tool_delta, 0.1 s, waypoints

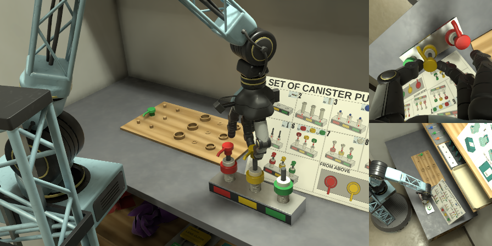R 122 612 967, -1 100 1, -23 -1 97, 25, tips 0 -26 175, 30 94 176, 0 22 177, -30 100 174. Camera 1637, -5 48 88, 100 10 0

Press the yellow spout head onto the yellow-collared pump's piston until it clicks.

R500500512500500500486t500522491i500500500m500464483r500500500
